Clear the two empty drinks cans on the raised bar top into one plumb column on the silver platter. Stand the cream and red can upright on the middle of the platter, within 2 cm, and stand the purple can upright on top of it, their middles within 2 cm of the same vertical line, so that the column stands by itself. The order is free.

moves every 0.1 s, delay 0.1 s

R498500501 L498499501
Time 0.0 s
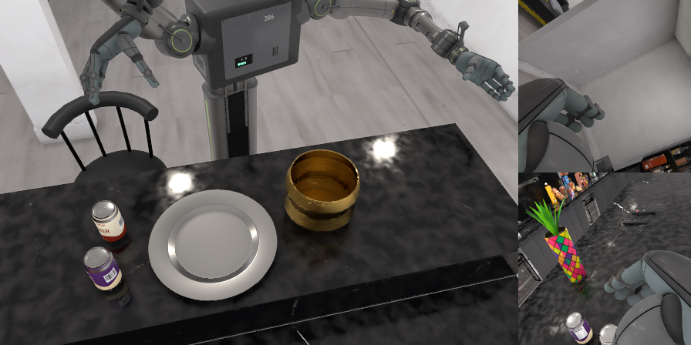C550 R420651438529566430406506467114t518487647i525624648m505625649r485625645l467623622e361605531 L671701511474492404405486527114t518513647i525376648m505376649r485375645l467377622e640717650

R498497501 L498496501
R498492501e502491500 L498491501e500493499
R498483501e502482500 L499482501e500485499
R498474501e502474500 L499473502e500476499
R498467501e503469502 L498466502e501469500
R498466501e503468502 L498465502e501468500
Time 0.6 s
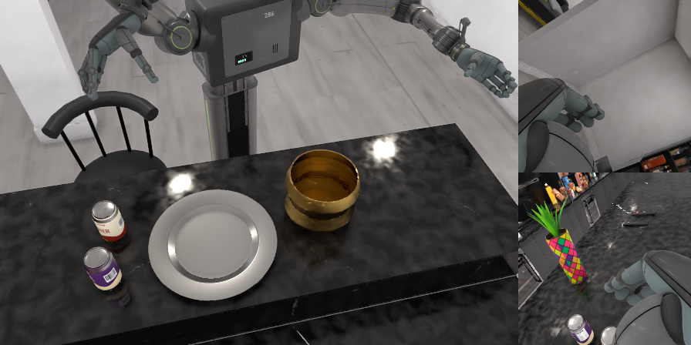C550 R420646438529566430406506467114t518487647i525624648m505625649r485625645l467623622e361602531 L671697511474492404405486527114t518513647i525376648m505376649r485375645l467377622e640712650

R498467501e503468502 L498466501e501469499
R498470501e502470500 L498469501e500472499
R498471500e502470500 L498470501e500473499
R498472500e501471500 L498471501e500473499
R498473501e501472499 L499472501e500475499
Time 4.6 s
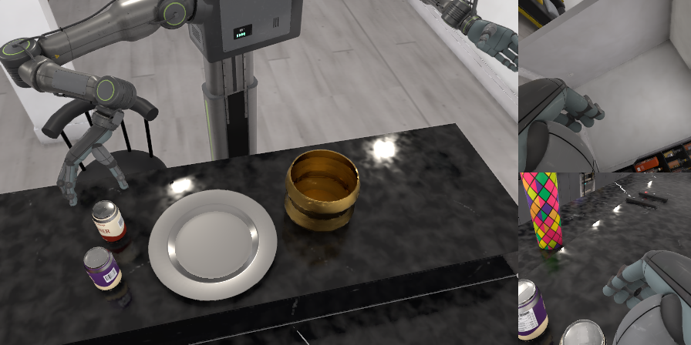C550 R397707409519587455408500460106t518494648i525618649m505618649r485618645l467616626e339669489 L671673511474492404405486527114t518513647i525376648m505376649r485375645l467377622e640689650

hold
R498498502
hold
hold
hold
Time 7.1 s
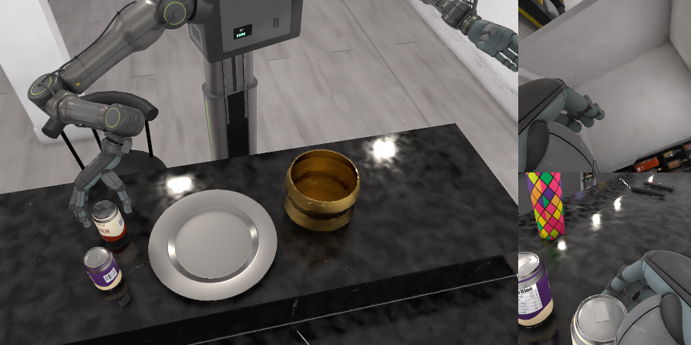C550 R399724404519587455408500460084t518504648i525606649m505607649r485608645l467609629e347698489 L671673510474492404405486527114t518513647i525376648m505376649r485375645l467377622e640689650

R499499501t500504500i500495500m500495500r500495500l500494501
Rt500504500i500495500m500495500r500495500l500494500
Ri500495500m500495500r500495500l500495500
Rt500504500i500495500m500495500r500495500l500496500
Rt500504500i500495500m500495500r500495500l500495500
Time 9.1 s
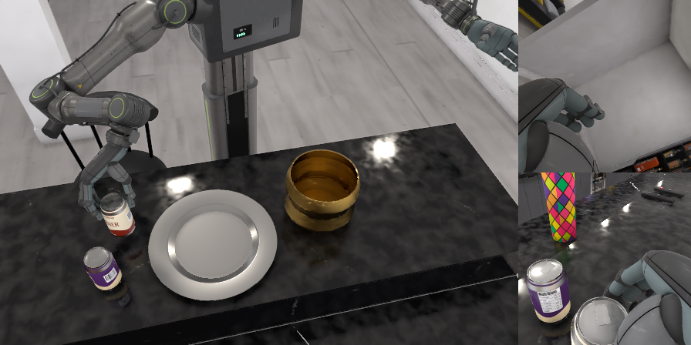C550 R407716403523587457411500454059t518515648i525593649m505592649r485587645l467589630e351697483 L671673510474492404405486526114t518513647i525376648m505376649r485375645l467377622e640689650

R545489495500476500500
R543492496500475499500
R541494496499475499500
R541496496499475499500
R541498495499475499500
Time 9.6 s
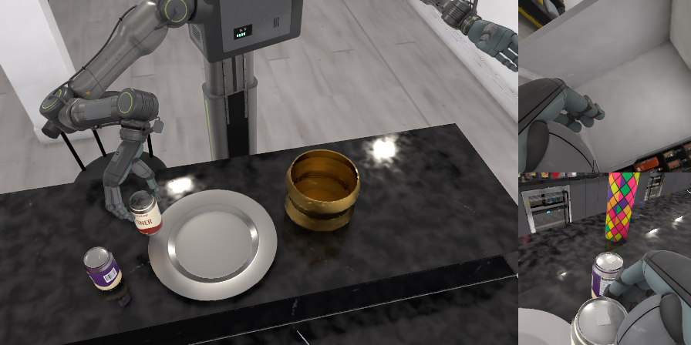C550 R427712401535588467431500428059t518515648i525593649m505592649r485587645l467589630e358701477 L671673510474492404405486527114t518513647i525376648m505376649r485375645l467377622e640688650

R541499495500475499500
R543500494500476499500
R545501494499476500500
R550503494499476500500
R553506494499477500500
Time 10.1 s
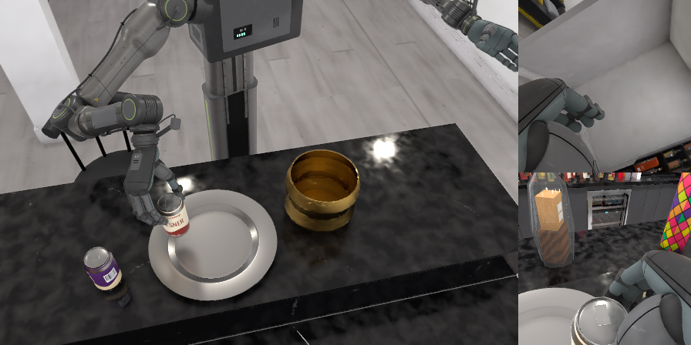C550 R444711399544587481459500409059t518515648i525593649m505592649r485587645l467589630e366706474 L671673510474492404405486526114t518513647i525376648m505376649r485375645l467377622e640688650

R552510495500482499500
R546514496500489499500
R533515498
R519514499
R508509501
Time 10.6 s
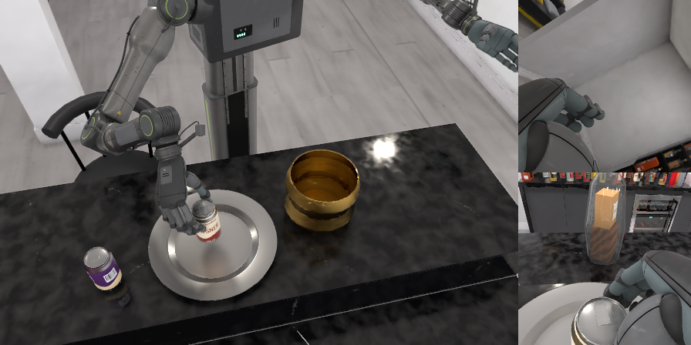C550 R464716397548587491481500402059t518515648i525593649m505592649r485587645l467589630e384718469 L671673510474492404405486526114t518513647i525376648m505376649r485375645l467377622e640688650

hold
hold
hold
hold
hold
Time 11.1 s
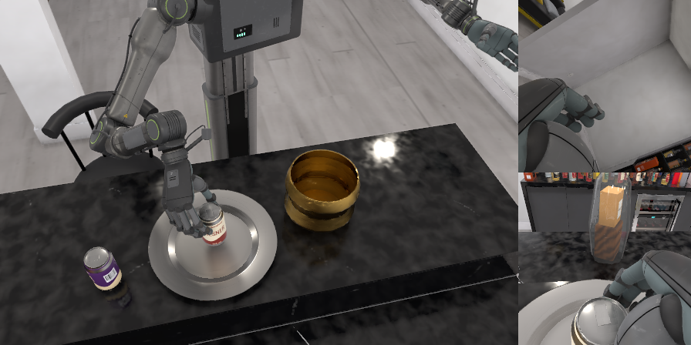C550 R466718397548587491481500402059t518515648i525593649m505592649r485587645l467589630e387721470 L671673511474492404405486527114t518513647i525376648m505376649r485375645l467377622e640688651

hold
R498503499
R497506497500499500500
R496510497
R497512498
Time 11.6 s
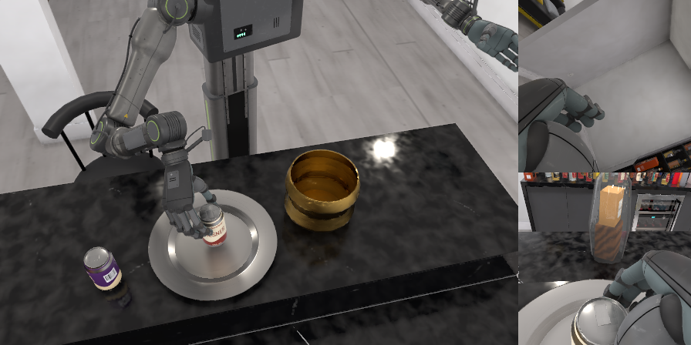C550 R466719396548587491481500402059t518515648i525593649m505592649r485587645l467589630e387722470 L671673511474492404405486527114t518513647i525376648m505376649r485375645l467377622e640688651

R497512499
R498510500
hold
hold
hold
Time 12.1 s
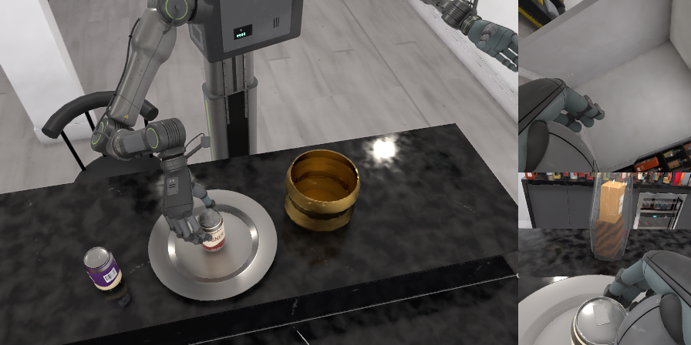C550 R466723396548587491482500402059t518515648i525593649m505592649r485587645l467589630e387724472 L671673510474492404405486527114t518513647i525376648m505376649r485375645l467377622e640688651

hold
R499501500t499508499i500494500m500497499
Rt500503500i500498500m500499500
R499500500t500500501i500501500m500501500
Rt500499500r500501500l500501500
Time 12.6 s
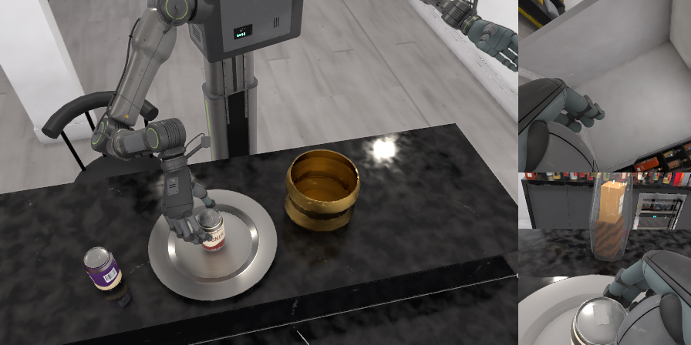C550 R466723396548587491482500402060t518514648i525593649m505592649r485587645l467589630e387724472 L671673511474492404405486527114t518513647i525376648m505376649r485375645l467377622e640688651

R499500501i500501500m500501500r500502500l500502500
Rt500500499i500501500m500501500
R496497502t500498500i500504500m500503500r500504500l500504500
R492494502t500494500i500507500m500508500r500509500l500508500
R484488503t500492500i500509500m500511500r500515500l500515500
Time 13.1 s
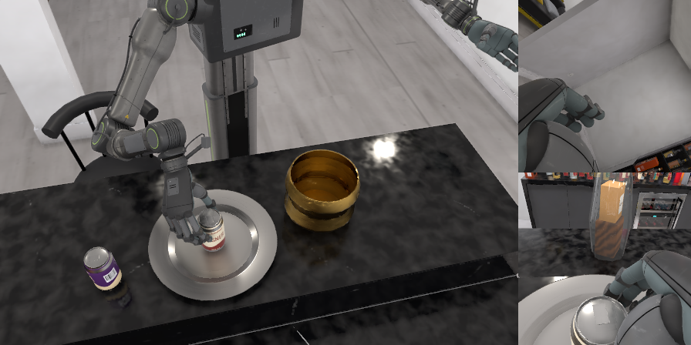C550 R465723396548587491482500402065t518512648i525595649m505595649r485589645l467591630e387724472 L671673510474492404405486527114t518513647i525376648m505376649r485375645l467377622e640688651

R476481503t500491500i500510500m500512500r500517500l500516499
R465475503500501500500t500491500i500511500m500511500r500515500l500513497
R454470502500502499500t500490500i500511500m500511500r500513500l500510496
R444470501499506499500t500491500i500509500m500509500r500510500l500509496
R438471499499511498500t500495500
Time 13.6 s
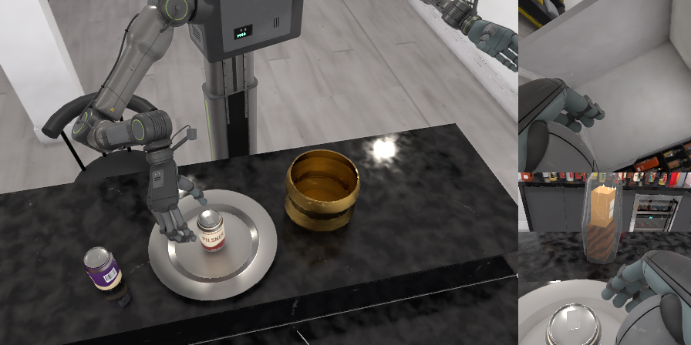C550 R456716396548587491481500402095t518499648i525612649m505612649r485612645l467613628e374713472 L671673510474492404405486527114t518513647i525376648m505376649r485375645l467377622e640688651

R435475497498515497500
R434479495498519497500
R434484493498521496500
R435488491498522496500
R435492489498523496500
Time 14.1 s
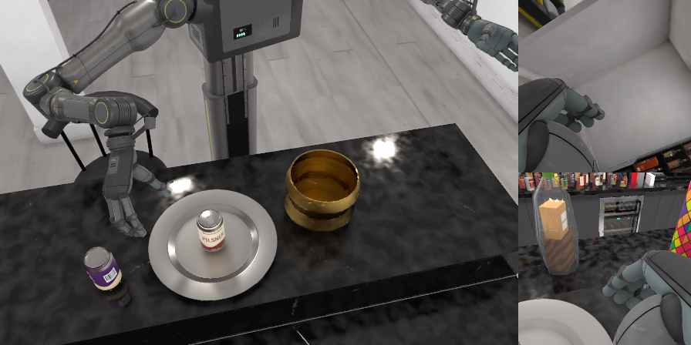C550 R430707394548585479461499408106t518493648i525617649m505617649r485618645l467616626e348687481 L671673511474492404405486527114t518513647i525376648m505376649r485375645l467377622e640688651

R436496488498523496500
R436499486498522497500
R437501485498521497500
R443503484498517498500
R452504485498513498500
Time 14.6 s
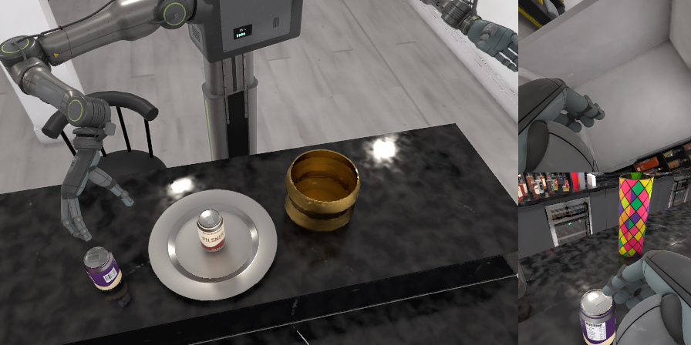C550 R405706388544582463435500424106t518494648i525617649m505617649r485618645l467616626e338666490 L671673511474492404405486527114t518513647i525376648m505376649r485375645l467377622e640689650

R465503488499509499500
R477502491499506500500
R487501495
hold
hold
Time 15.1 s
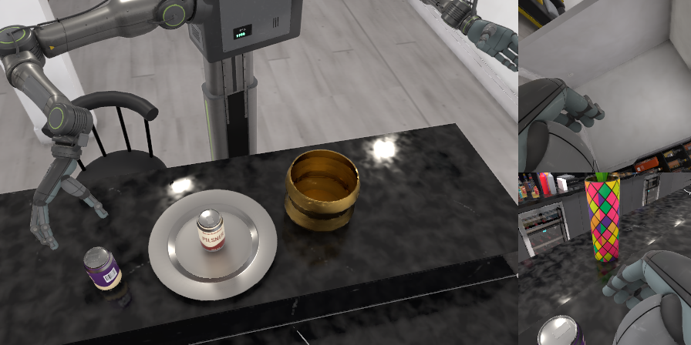C550 R391707382540580456426500433106t518494648i525617649m505617649r485618645l467616626e336662492 L671673510474492404405486527114t518513647i525376648m505376649r485375645l467377622e640689650

hold
hold
hold
hold
R500499502
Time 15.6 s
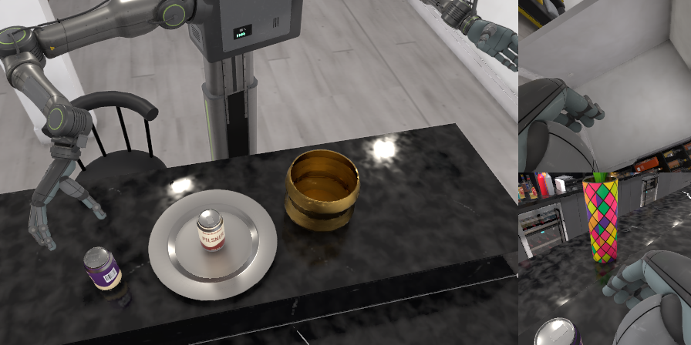C550 R390707382540580456426500433106t518494648i525617649m505617649r485618645l467616626e336662492 L671673510474492404405486527114t518513647i525376648m505376649r485375645l467377622e640689650

hold
hold
R502502500t500503500i500496500m500497500r500497500l500497502
R504507498t500507500i500493500m500493500r500494500l500494503
R508516492t500510500i500491500m500490500r500491500l500491504
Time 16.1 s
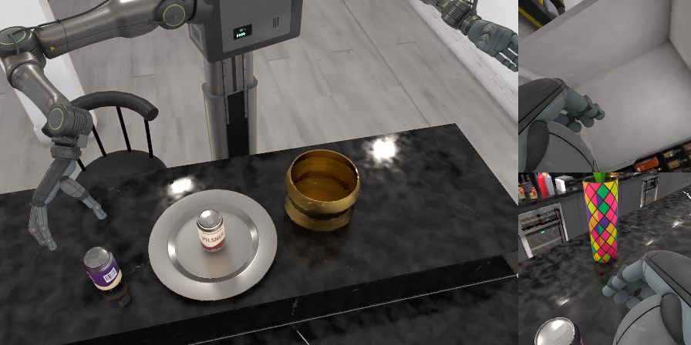C550 R391708382540581456426500433104t518494648i525616649m505617649r485618645l467616626e336663492 L671673510474492404405486527114t518513647i525376648m505376649r485375645l467377622e640689650

R513525487t500510500i500495500m500490500r500490500
R518533481t500504500i500495500m500495500r500496500l500497501
R522536477i500499500m500500499r500496500
R523532478t500504500i500497500m500499500
R521524481t500501500i500499500r500499500
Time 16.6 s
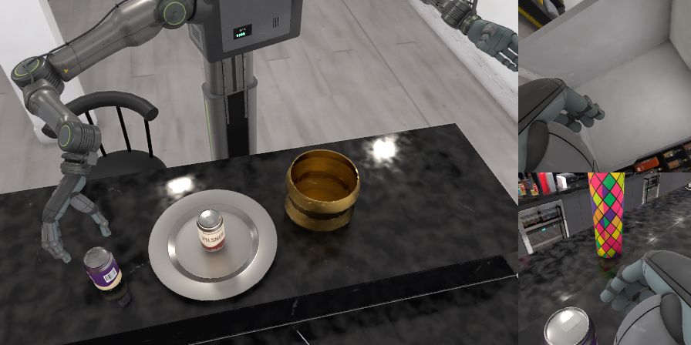C550 R396717376540581456426500433083t518505648i525606649m505606649r485607645l468605630e343686487 L671673510474492404405486526114t518513647i525376648m505376649r485375645l467377622e640689650

R517515486m500499500r500499500
R512509490t500504500i500497500m500498500
R507505494t500501500i500499500m500499500
Rt500503500i500498500m500499500
Rt500498500i500501500
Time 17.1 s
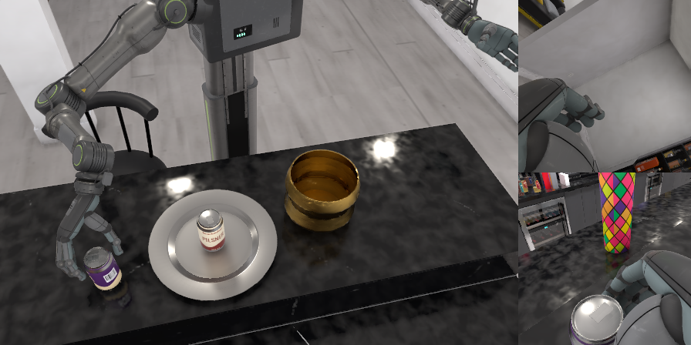C550 R403725370540581456426500433077t518509648i525604649m505604649r485605645l468605630e354700482 L671673510474492404405486526114t518513647i525376648m505376649r485375645l467377622e640688651

hold
hold
hold
hold
hold
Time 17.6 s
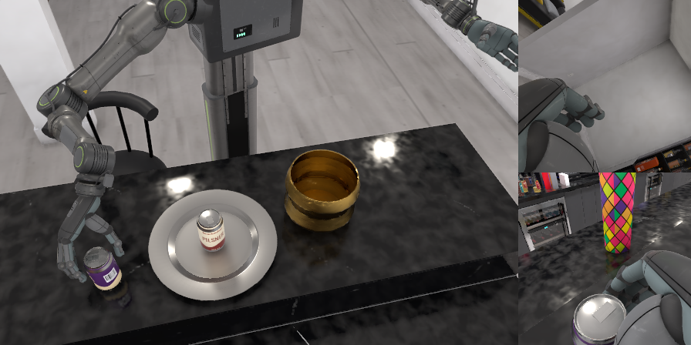C550 R403725369540580456426500433079t518507648i525604649m505604649r485605645l468605630e354701482 L671673510474492404405486527114t518513647i525376648m505376649r485375645l467377622e640688651

hold
R498499501
hold
hold
hold
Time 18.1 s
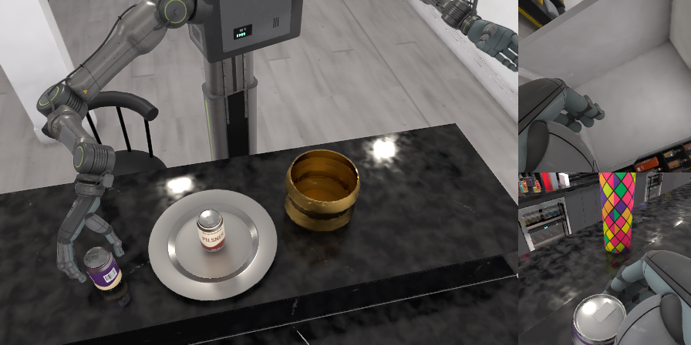C550 R403725369540580456426500433079t518507648i525604649m505604649r485605645l468605630e354701482 L671673510474492404405486527114t518513647i525376648m505376649r485375645l467377622e640688650

hold
Rt500503500i500497500m500497500r500497500l499499500
Rt500504500i500495500m500495500r500495500l499498500
Rt500504500i500495500m500495500l499499499
Rt500504500i500495500m500495500r500495500l499502499
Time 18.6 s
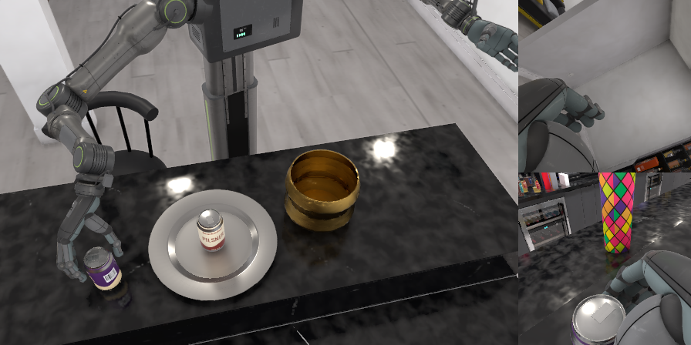C550 R402725369540580456426500433074t518509648i525602649m505601649r485602645l468601631e354701482 L671673510474492404405486527114t518513647i525376648m505376649r485375645l467377622e640688650

Rt500504500i500495500m500495500r500495500l499503498
Rt500504500i500495500m500495500r500495500l499504498
Rt500504500i500495500m500495500r500495500l499509498
Rt500499500i500495500m500495500r500495500
Rt500501500i500499500m499500500r500495500
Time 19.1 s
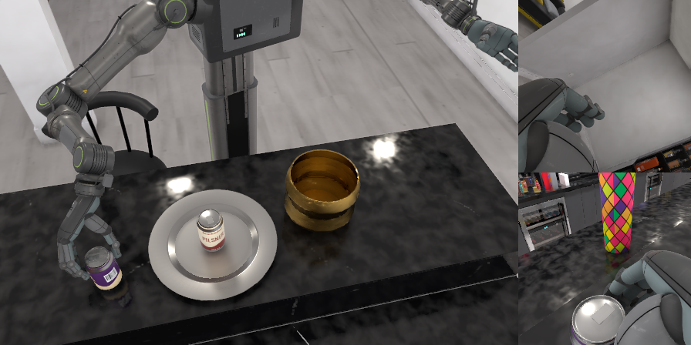C550 R402725369540580456426500433062t518514648i525594649m505594649r486594645l468600632e354701482 L671673510474492404405486527114t518513647i525376648m505376649r485375645l467377622e640688650

Rt500506500i500499500m500501500
Rt500511499i500498500m500500499
Rt500512499i500496500m501497500
R500496501t500510499i500494499m500496499
R500493501t500510499i500492499m500494499r500498500
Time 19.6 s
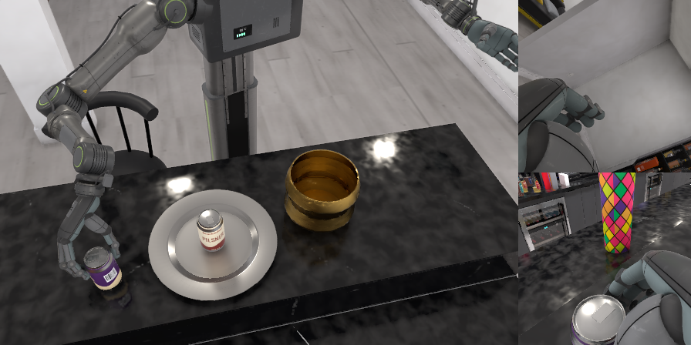C550 R402725369540580456426500433060t518516648i525594650m505595649r486590645l467605630e354701482 L671673510474492404405486527114t518513647i525376648m505376649r485375645l467377622e640688650

R500484502
R501474502
R504462503500499500500t501511499
R509451505500497500500
R515443508500494500500
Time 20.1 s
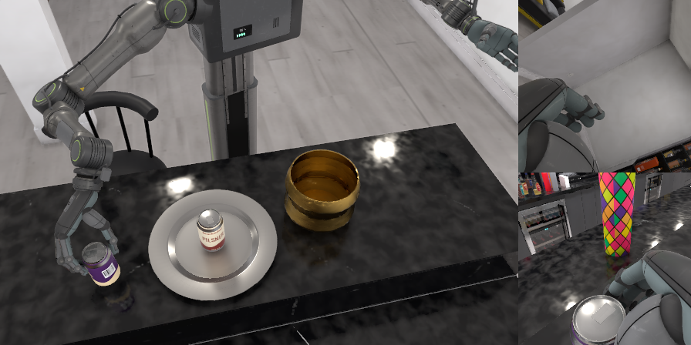C550 R403718369540580456426500433059t518516648i525593649m505593649r486588645l467606630e353696480 L671673510474492404405486527114t518513647i525376648m505376649r485375645l467377622e640688650

R523439512500491500500
R531441515500488500500
R539446518500487500500
R546453521500485500500
R551460523500485499500
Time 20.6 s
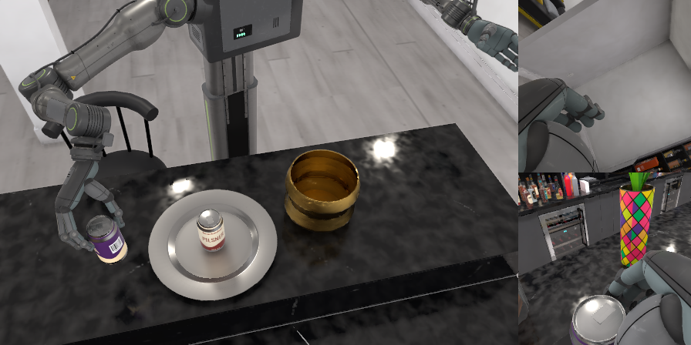C550 R413696374544580461434500425059t518516648i525593649m505593649r486588645l467606630e351682476 L671673510474492404405486527114t518513647i525376648m505376649r485375645l467377622e640688650

R555467525500484499500
R559473526500484499500
R560479527500484500500
R562485528500485500500
R562491528500487500500
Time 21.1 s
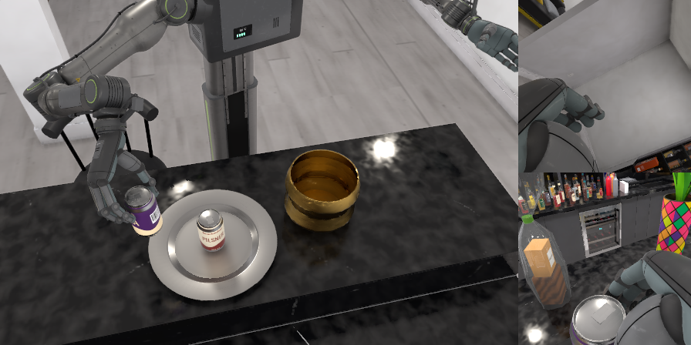C550 R435683383552580471451500413059t518516648i525593649m505593649r486588645l467606630e359682468 L671673510474492404405486526114t518513647i525376648m505376649r485375645l467377622e640689650

R562497528500489500500
R558503526500492500500
R550509522
R537512517501497499500
R523513512
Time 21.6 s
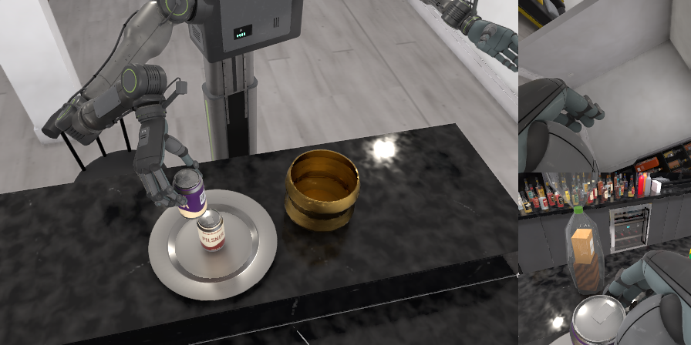C550 R459683394555581478463499407059t518516648i525593649m505593649r486588645l467606630e379695459 L671673510474492404405486526114t518513647i525376648m505376649r485375645l467377622e640688651

R511511507
hold
hold
hold
hold
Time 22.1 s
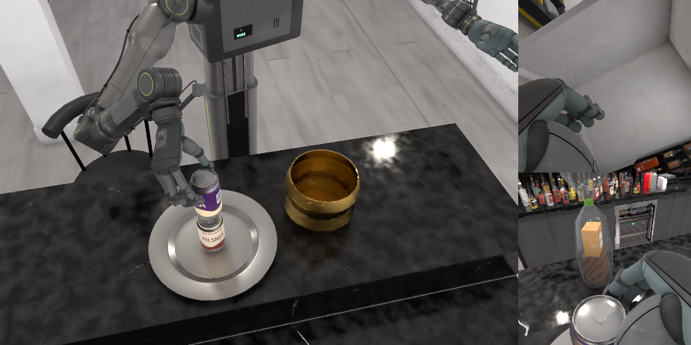C550 R466687396556580479465500406059t518516648i525593649m505593649r486588645l467606630e386702458 L671673511474492404405486527114t518513647i525376648m505376649r485375645l467377622e640688651

hold
hold
R498504500
R498509500
R498514499
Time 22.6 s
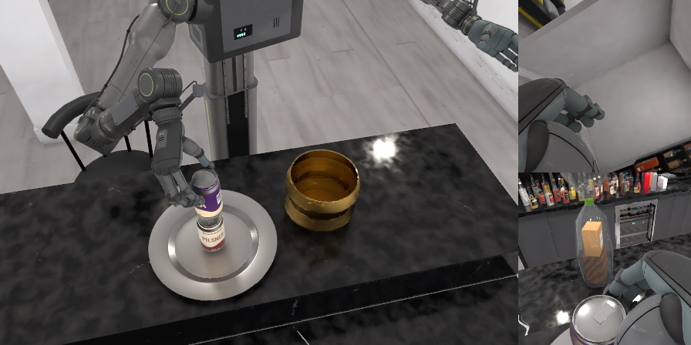C550 R466687396556580479465500406059t518516648i525593649m505593649r486588645l467606630e386702458 L671673510474492404405486527114t518513647i525376648m505376649r485375645l467377622e640688651

R498516499
R498515500
R498512501
R499507501499500500500
hold
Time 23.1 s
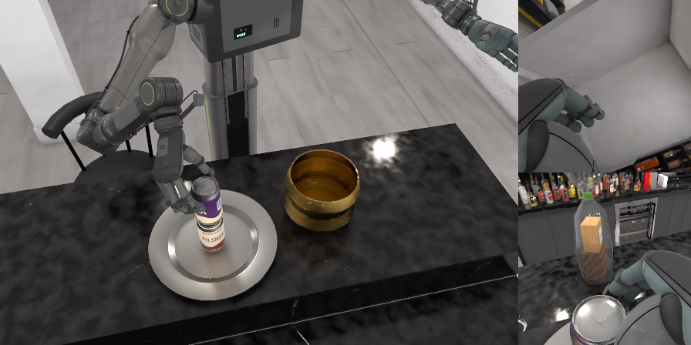C550 R466693396556580480465501406059t518516648i525593649m505593649r486588645l467606630e386706460 L671673510474492404405486527114t518513647i525376648m505376649r485375645l467377622e640688651

hold
hold
hold
Rt500506500i500497500m500498500l500501500
R498499501t499500500i500500501m500500501l500501500
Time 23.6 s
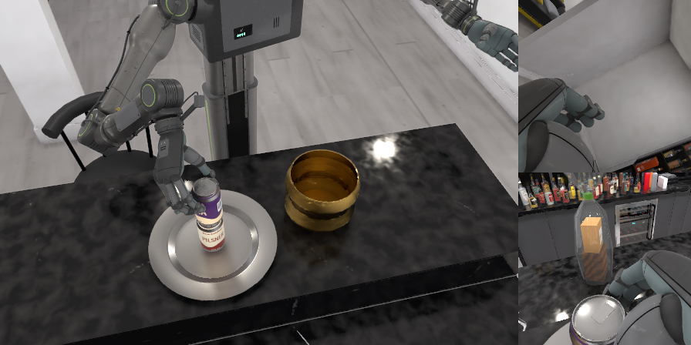C550 R466693396556580479465500406059t519516648i525593649m505593649r486588645l467606630e386707461 L671673511474492404405486527114t518513647i525376648m505376649r485375645l467377622e640688651

Rt500499500i500501500m500501500r500501500
hold
Rt500499500i500501499m500501499r500502500l500502499
Ri500501500m500502500r500502500
R495498502t500495500i500505500m500505500r500506500l499506498
